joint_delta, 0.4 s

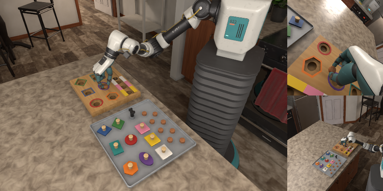R joints 22 42 103 28 -88 28, 506 -469 75, 0 0 -100, 92 -38 0, 7, tips 15 31 124, 16 62 125, 7 45 63, -10 42 56, -22 42 51. Torso joints 376. Base. Camera 1086 105 662, -66 -40 -64, -51 86 -1

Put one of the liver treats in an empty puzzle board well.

R534589338601610410493t501512496i502488496m500500500r500500500l501499500 B500500500
